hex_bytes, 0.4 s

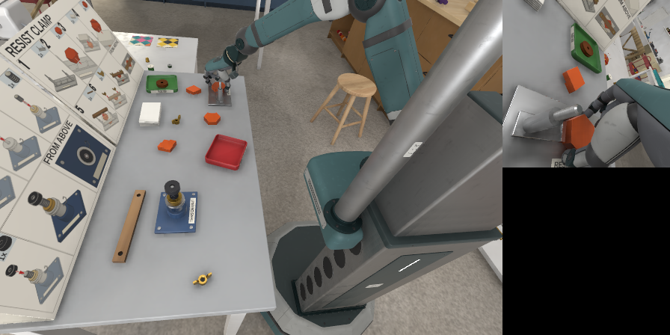R -67 515 834, 9 97 21, -92 0 39, 37, tips 15 11 124, 15 82 125, 6 44 74. Base. Camera 539, 9 75 65, 99 -11 0

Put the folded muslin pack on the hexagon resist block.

80D85650B7637B47A67EB8007A2800800863800800800800800800800
